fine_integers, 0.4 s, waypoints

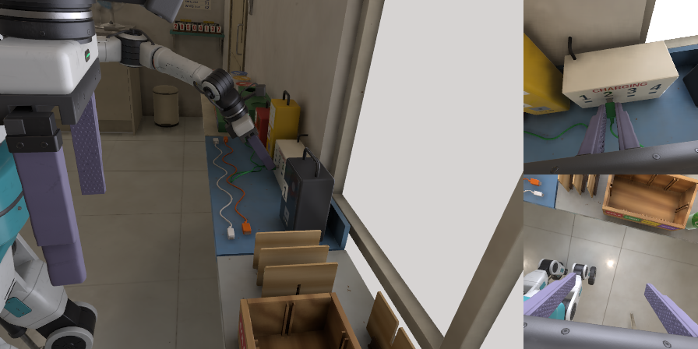R 301 -360 278, 0 0 -100, 0 -100 0, 128. L 662 182 58, 57 -4 -82, -8 -100 0, 17. Base. Camera 378 -673 488, 26 85 -46, 96 -25 8
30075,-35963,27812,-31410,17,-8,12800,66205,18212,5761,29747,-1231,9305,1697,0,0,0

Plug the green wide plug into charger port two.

30103,-35984,27798,-31408,16,-6,12800,68052,18046,5763,29735,-1252,9349,29,-18,0,1
